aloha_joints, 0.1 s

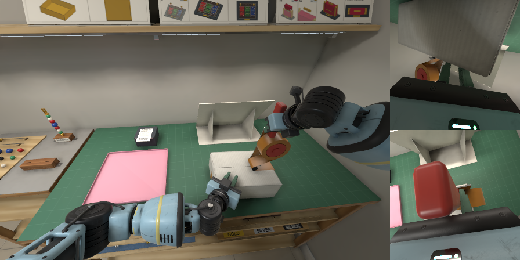R joints 79 58 -53 119 54 -88 -130, 526 -306 303, 62 -4 -79, 0 -100 4, 22. L joints 63 5 -93 92 -24 -54 84, 460 -173 117, 78 -57 -27, 59 81 -1, 20. Torso joints 492. Base. Camera 132 -5 627, 78 -5 -62, -6 -100 0
[1.095, 0.083, -1.620, 1.611, -0.427, -0.946, 1.464, 0.18, 1.375, 1.015, -0.929, 2.074, 0.936, -1.532, -2.269, 0.20, 0.492, 0.000, 0.000, 0.000]

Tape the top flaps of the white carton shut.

[1.098, 0.084, -1.623, 1.602, -0.404, -0.943, 1.457, 0.18, 1.432, 0.877, -0.998, 2.081, 0.844, -1.673, -2.213, 0.00, 0.491, 0.000, 0.000, 0.000]
